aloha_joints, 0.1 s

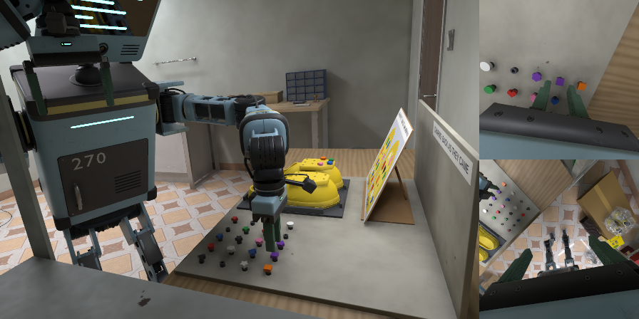R joints 139 26 -72 95 -63 115 -101, 419 -107 407, 0 0 -100, 0 -100 0, 110. L joints 111 24 -96 64 -90 81 -111, 626 184 61, 0 -1 -100, 48 -88 1, 32. Torso joints 425. Base. Camera 1091 -239 440, -77 58 -28, 62 78 -10
[1.931, 0.418, -1.668, 1.120, -1.571, 1.420, -1.932, 0.30, 2.429, 0.447, -1.258, 1.658, -1.105, 1.999, -1.765, 1.00, 0.425, 0.000, 0.000, 0.000]

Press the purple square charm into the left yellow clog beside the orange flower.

[1.925, 0.410, -1.670, 1.106, -1.573, 1.414, -1.937, 0.30, 2.428, 0.448, -1.258, 1.659, -1.105, 1.999, -1.765, 1.00, 0.425, 0.000, 0.000, 0.000]
